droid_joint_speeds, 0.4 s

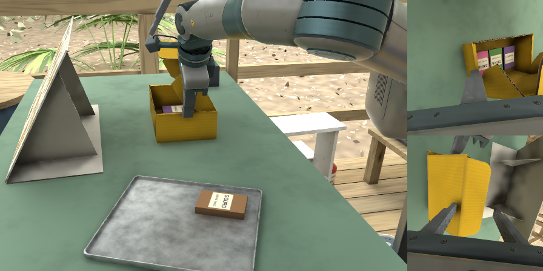R joints 110 15 -81 94 85 -88 -29, 659 44 225, 46 16 -87, 82 28 49, 93. L joints 122 47 -119 111 116 -53 71, 595 169 83, 15 -42 -89, 28 -85 45, 0. Torso joints 504. Base. Camera 440 1044 434, 12 -90 -42, -99 -14 1

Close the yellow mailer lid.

[-0.13, -0.23, -0.06, -0.57, 0.42, -0.29, -0.37, 0.37, 0.00, 0.00, 0.00, 0.00, 0.00, 0.00, 0.00, 1.00, -0.001, 0.000, 0.000, 0.000]
